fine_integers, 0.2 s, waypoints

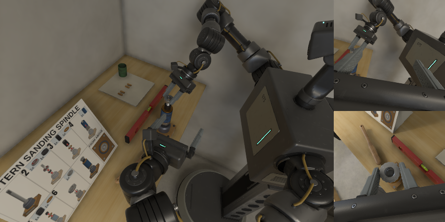R 484 -97 257, 45 39 -80, 67 -75 1, 41. L 431 150 400, -37 -93 -7, -92 36 14, 110. Camera 473 477 829, 1 -66 -75, -98 -15 11
48428,-9660,25678,-26091,-9973,-8611,4132,43110,14979,39999,10555,-13354,7952,11000

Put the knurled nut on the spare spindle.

48377,-9680,25093,-26089,-9977,-8619,2469,43106,14979,40004,10549,-13358,7947,11000
